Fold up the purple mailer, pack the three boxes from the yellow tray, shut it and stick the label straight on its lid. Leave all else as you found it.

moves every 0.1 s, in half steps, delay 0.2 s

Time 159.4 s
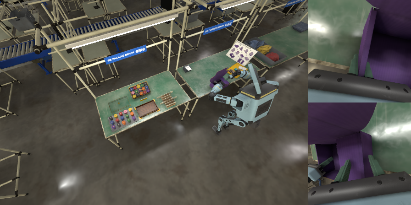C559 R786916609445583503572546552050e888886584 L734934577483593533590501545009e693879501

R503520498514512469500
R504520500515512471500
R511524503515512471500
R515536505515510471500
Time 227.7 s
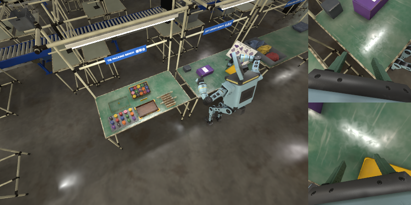C559 R810913678487599504541501591080e878835637 L654880566512583555585520451070e658846461

R599530508495508487500 L436468433455470514500
R594530507495506487500 L440470440454478517500
R559520503497504490500e520522486 L461480464470488512500
L484494488
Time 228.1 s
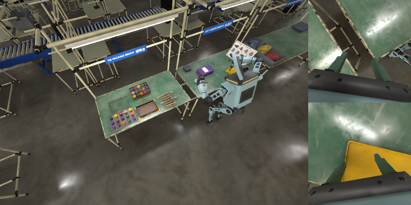C559 R831920679497600501546500589080e888841632 L642874551495596528593514467070e657844462

hold
hold
hold
hold
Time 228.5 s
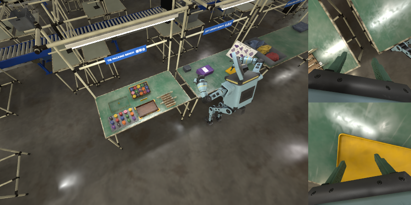C559 R836922679500600500547500588080e891843630 L638873548491598519594515469070e655844466

L501498502
hold
L499500503
hold
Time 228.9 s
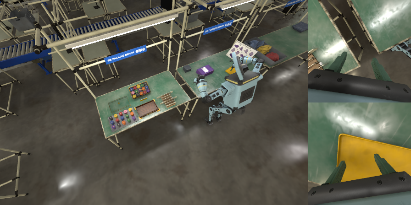C559 R836922679500600500547500588080e891843630 L638872548491598519594515469070e655844466

hold
hold
R497522502
R492544502
R488554502 L500500500
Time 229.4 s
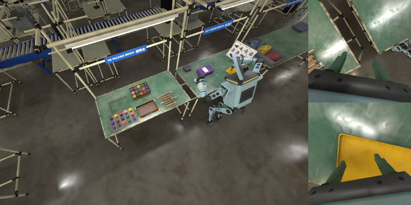C559 R836922679500600500547500588080e891843630 L638872548491598519594515469070e654844466

R480548502
R466530505
R454510508
R446500510e456496527
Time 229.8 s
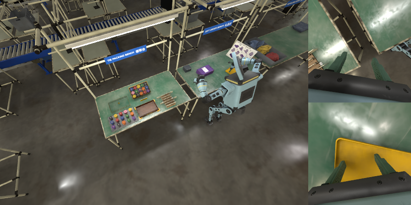C559 R833932680500600500547500588080e886846633 L638872548491598519594515469070e654844466

R443500509e453496527
R444498511e454498524
R446498510e456498520
R448500509
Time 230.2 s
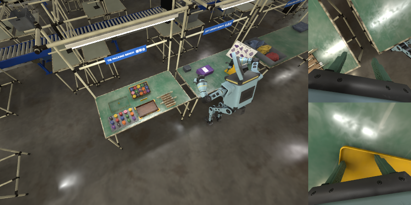C559 R822933682500600500547500588080e878846638 L638872548491598519594515469070e654844466

R444500511
R444500511
R446500510
R446500510
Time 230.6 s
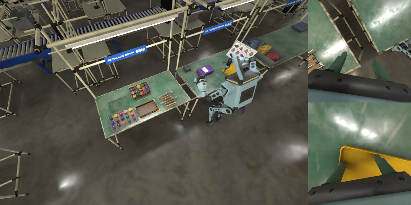C559 R811933684500600500547500588080e868847643 L638872548491598519594515469070e655844466

R449500511
R469500506
R489500501
hold
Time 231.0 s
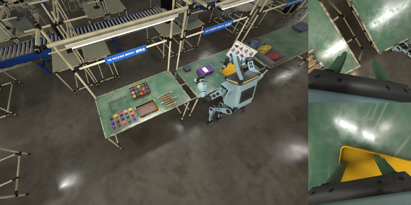C559 R799933686500600500547500588080e858848646 L638872548491598519594515469070e655844466

hold
hold
hold
R501500502
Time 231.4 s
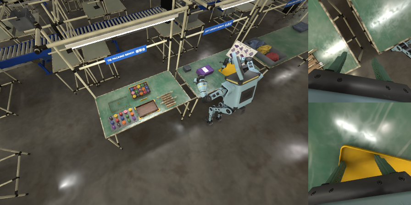C559 R798933686500600500547500588080e857848646 L638872548491598519594515469070e655844466

hold
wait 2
R512484498500500500460
R523468496500500500460e522474494
R520456498500500500460e524474493
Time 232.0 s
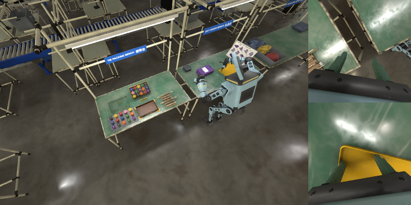C559 R798933686500600500547500588080e857848646 L638872548491598519594515469070e655844466

R514450501499502503472e524478493
R528440516501510513500e548480484
R547426533504518523500e574480472
R558422541505520529500e581486465
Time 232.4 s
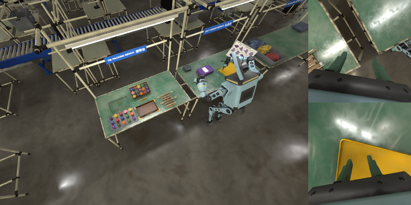C559 R802925686499600500547500588035e862844645 L638873548491598519594515469070e655844466

R558424541503520530500e575492462
R557420544504522532500e566494462 Le499502503
R556422542503522530500
R556424542503522530500
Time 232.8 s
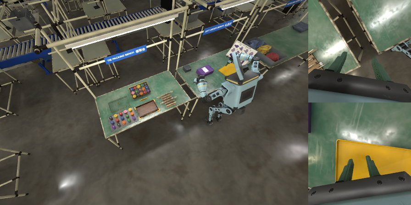C559 R813908694480598505558508581035e878840638 L638872548491598519594515469070e655843466

R557416544506522531500
R559420543505522529500
R557420544505520529500
R555420545506520531500
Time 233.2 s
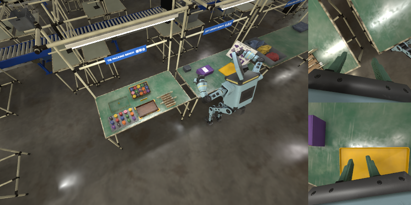C559 R825891703459590513567521571035e889840631 L638872548491598519594515469070e654844466

R558418545504522532500e517494486
R560418544503522530500e508490491
R561418546505522529500e502492496
R560422544505522529500e499492498
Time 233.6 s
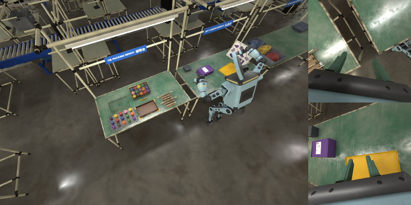C559 R838873712442578523571534561035e894840627 L638872548491598519594515469070e654844466

R553422541505520529500
R534450527504512519500
R512484509
R501500502500502500500
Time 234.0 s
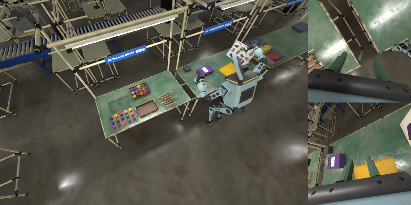C559 R851856721431563536571548551035e894838627 L638872548491598519594515469070e654844466

hold
hold
hold
hold
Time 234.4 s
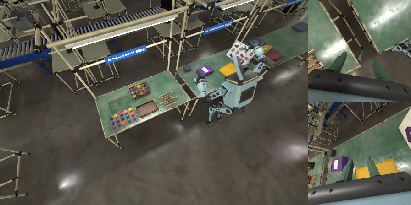C559 R852854723430561538571550550035e894838627 L638872548491598519594515469070e654844466

hold
R497502499
hold
R500500500
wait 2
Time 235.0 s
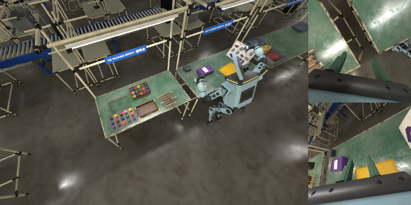C559 R852854723430561538571550550035e894838627 L638872548491598519594515469070e654844466

B500499500
B500497500
B500493500
B500488500
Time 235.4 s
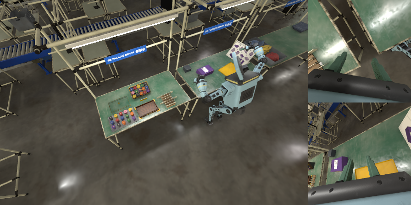C559 R852854723430561538571550550035e894838627 L638872548491598519594515469070e655844466

B500484500
B500481500
B500478500
B499474500
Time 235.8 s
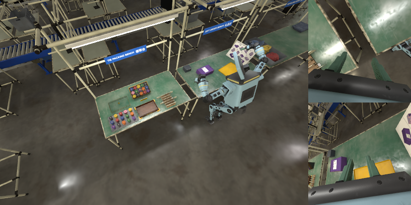C559 R856854725430561538571550550035e898838629 L642872550491598519594515469070e659844468

B499472499
B500469499
B500467500
B500465500
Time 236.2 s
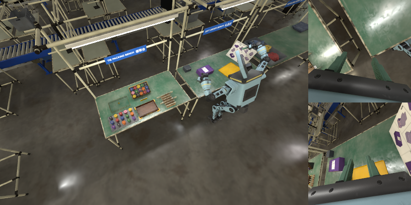C559 R866854729430561538571550550035e908838633 L652872555491598519594515468070e668844473

B500463500
B500462499
B500461500
B500461500
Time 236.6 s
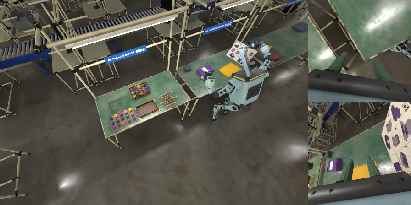C559 R880854735431561538571550550035e921838639 L665872561491598519594515468070e682844479

B500462500
B500462499
B500462499
B500463500
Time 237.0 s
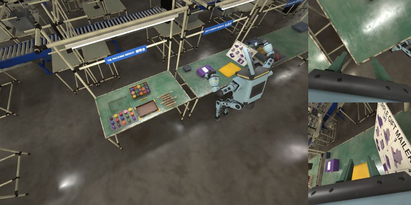C559 R897854743431561538571550550035e936838646 L683872570491598519594515468070e697844486

B500466500
B500468500
B500470499
B500472500
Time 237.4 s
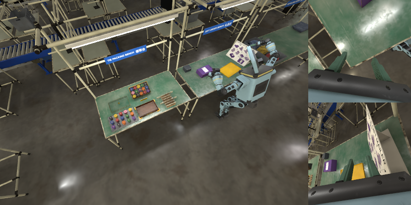C559 R911854750430561538571550549035e951838653 L697872577491598519594515468070e711844493

B500475500
B499478500
B499482499
B500486500
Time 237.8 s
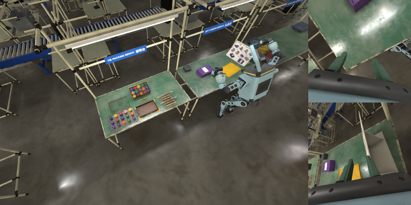C559 R922854755431561538571550549035e962838658 L707872582491598519594515468070e722844499

B500489500
B500493500
hold
hold
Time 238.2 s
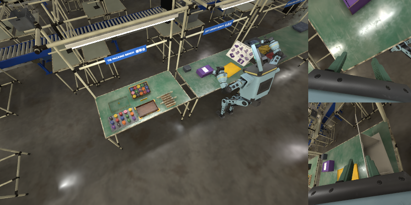C559 R927854757431561538571550549035e968838661 L712872584491598519594515468070e728844501

hold
hold
hold
R486526512
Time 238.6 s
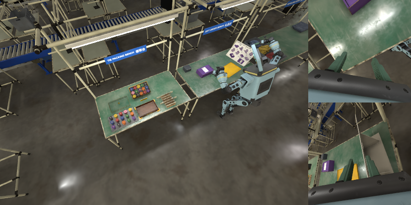C559 R927854757431561538571550549035e968838661 L712872584491598519594515468070e728844502

R471550526500502500500
R459558533
R458552531
R455550530
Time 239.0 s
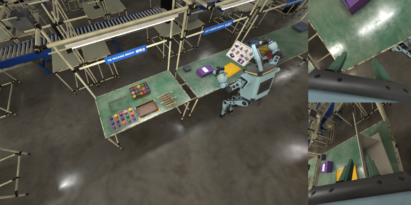C559 R923861761431561538572550549035e967839663 L713872584491598519594515468070e728844502

R450548529
R448548530
R451544528
R470526517
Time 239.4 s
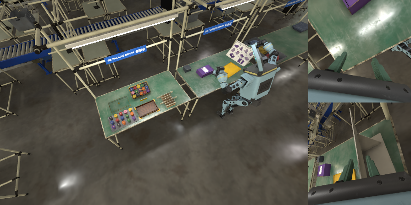C559 R913871767431561539572550549035e960843668 L713872584491598519594515468070e728844502

R490508506
hold
hold
hold
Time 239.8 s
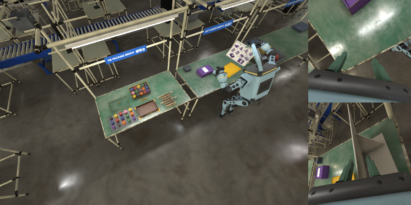C559 R908876770431561539572550549035e954845672 L713872584491598519594515468070e728844502

hold
hold
R500498500
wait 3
R500500500500500500465
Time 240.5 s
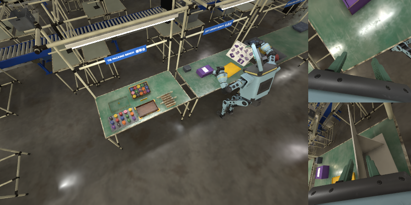C559 R908876770431561539572550549035e954845672 L713872584491598519594515468070e728844502

hold
hold
hold
hold
hold
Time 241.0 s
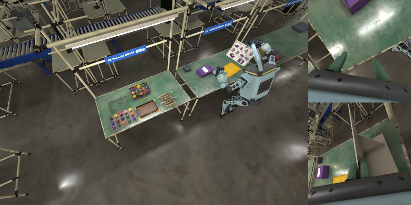C559 R908876770431561539572550549002e954845672 L713872584491598519594515468070e728844502

R500502500
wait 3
R500490500
R500468500
R500444500e494468501
R498438501
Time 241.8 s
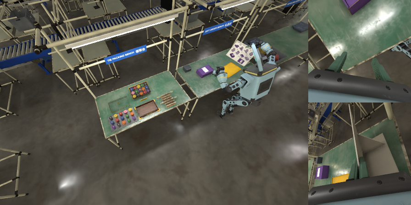C559 R908875770431562539572550549003e954845672 L713872584491598519594515468070e728844502

R480448481500488504500
R447468447502466508500
R423480422504452511500
R418482413503450510500
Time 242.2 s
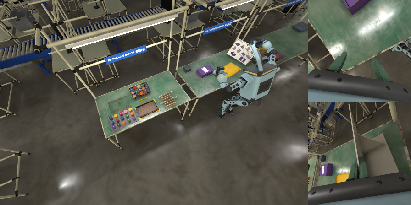C559 R905863767428561534568550553003e952839672 L713872584491598519594515468070e728844502

R422480411500452509500e501500502
R423480408500454509500e502496499
R425482409499458507500
R427480408499460505500
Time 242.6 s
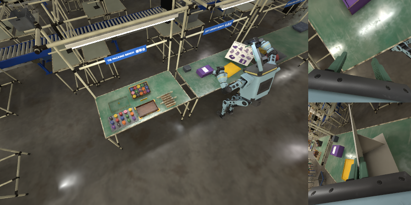C559 R888860749417555506541553575003e954840672 L713872584491598519594515468070e728844502

R429484407498462504500
R429482407499466503500e495492503
R428484410499468503500
R428486410499470503500
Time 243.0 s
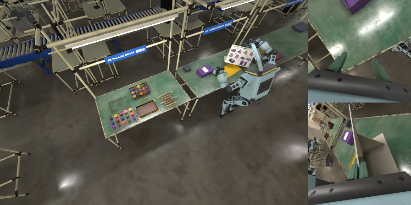C559 R872856729417553482516554583003e954841672 L713872584491598519594515468070e728844502

R429490412498472501500
R429490412498474501500e480492509
R427492413498474501500
R428492414500476500500e465502515
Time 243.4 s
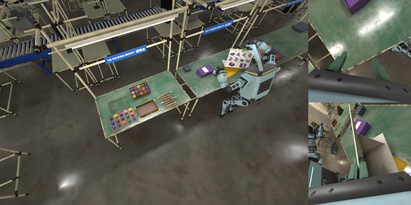C559 R856854710423552464497554584003e951840673 L713872584491598519594515468070e728844502

R426494415502476499500e456506520 Le500498500
R426496418500478500500e449500520
R422502420499480498500e445498520 Le498506504
R422494423500482500500e441492518
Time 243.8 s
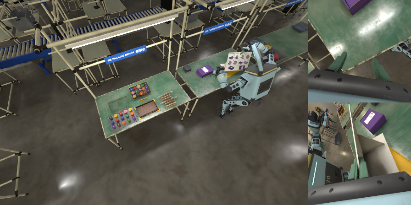C559 R842853694429553453484553584003e944839676 L713872584491598519594515468070e728843501

R422508424501482497500e435494516
R422498427501482497500
R418502429501484497500e416506513
R416510433501484497500
